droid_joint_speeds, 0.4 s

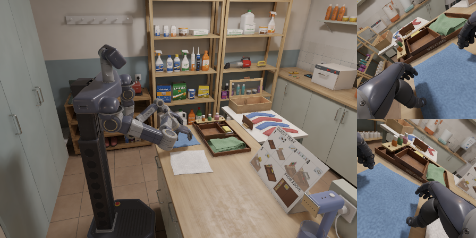R joints -3 67 -92 82 29 -69 85, 468 158 58, 1 15 -99, 97 23 4, 68, tips 15 5 124, 21 88 125, 4 88 125, -13 88 122, -27 87 110. L joints 24 4 9 116 18 -83 -12, 422 335 57, 8 -13 -99, -97 -25 -4, 67, tips 15 -6 125, 21 -88 126, 4 -88 126, -13 -88 122, -27 -91 109. Torso joints 622. Base. Camera 376 -1276 927, 4 89 -45, 100 -4 1

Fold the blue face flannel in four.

[0.01, -0.10, -0.05, -0.08, -0.09, 0.11, 0.00, 0.29, 0.000, 0.000, 0.000, 0.000, 0.000, 0.000, 0.000, 0.000, 0.000, 0.000, 0.000, 0.000, 0.000, 0.000, 0.000, -0.01, -0.12, -0.01, -0.10, 0.01, 0.21, -0.04, 0.30, 0.000, 0.000, 0.000, 0.000, 0.000, 0.000, 0.000, 0.000, 0.000, 0.000, 0.000, 0.000, 0.000, 0.000, 0.000, 0.000, 0.000, 0.000, 0.000]
